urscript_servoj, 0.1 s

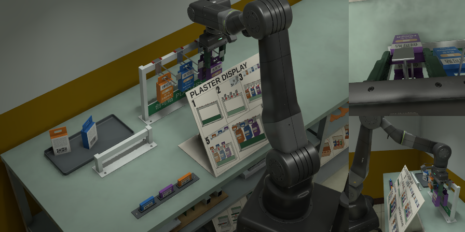R joints 30 31 76 0 73 -9, 469 -313 188, 0 0 -100, 36 93 0, 54. Torso joints 413. Base. Camera -204 1121 1363, 37 -64 -67, -87 -49 -2
servoj([0.5269, 0.5469, 1.3243, 0.0029, 1.2719, -0.1552])
rq_move(129)
set_torso([0.413])
set_base([0.000, 0.000, 0.0000])

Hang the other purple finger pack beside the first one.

servoj([0.5240, 0.5715, 1.2928, 0.0032, 1.2772, -0.1525])
rq_move(143)
set_base([0.000, 0.000, -0.0001])
